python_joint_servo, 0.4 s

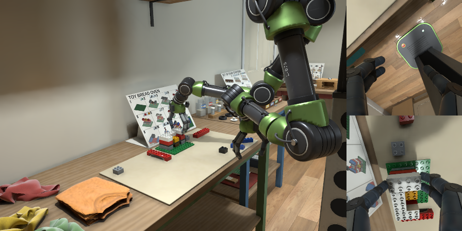R joints -21 24 77 -15 -65 -155, 639 -32 890, -2 0 -100, -100 3 2, 58, tips 0 -38 145, 12 37 147, -12 37 146. L joints -29 -29 134 41 -109 89, 201 78 897, 1 1 -100, -67 -74 -1, 75, tips 0 46 146, 12 -45 147, -12 -45 147. Torso joints 676. Base. Camera -192 996 1317, 62 -74 -26, -77 -63 -4
right.servo_j([-0.369, 0.411, 1.347, -0.270, -1.136, -2.712])
right.gripper.move(0.058)
right.move_thumb(0.000, -0.038, 0.145)
right.move_index(0.012, 0.037, 0.147)
right.move_middle(-0.012, 0.037, 0.146)
left.servo_j([-0.512, -0.514, 2.336, 0.714, -1.906, 1.561])
left.gripper.move(0.075)
left.move_thumb(0.000, 0.046, 0.146)
left.move_index(0.012, -0.045, 0.147)
left.move_middle(-0.012, -0.045, 0.147)
torso.move(0.676)
base.move(0.000, 0.000, 0.000)

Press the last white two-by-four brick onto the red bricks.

right.servo_j([-0.374, 0.415, 1.330, -0.278, -1.124, -2.704])
right.gripper.move(0.043)
right.move_thumb(0.000, -0.021, 0.142)
right.move_index(0.012, 0.023, 0.145)
right.move_middle(-0.012, 0.023, 0.144)
left.servo_j([-0.513, -0.515, 2.337, 0.714, -1.906, 1.562])
left.move_thumb(0.000, 0.047, 0.146)
left.move_index(0.012, -0.046, 0.147)
left.move_middle(-0.012, -0.046, 0.147)
